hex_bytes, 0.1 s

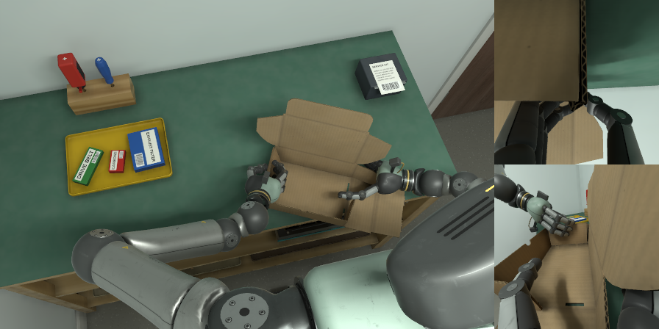R 275 1110 473, -98 10 17, 17 4 98, 113, tips 0 -66 145, 23 65 146, 0 65 147, -23 65 146. L 63 1108 484, 22 58 78, -95 -5 30, 13, tips 0 14 144, 23 -20 146, 0 -16 147, -23 -9 143. Base. Camera 2004, 0 91 41, 100 0 0

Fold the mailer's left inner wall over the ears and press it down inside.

800800800800800800192800800800800800800800800800800800800800800800800800800EDB800800800800800800800800800800800800800800800
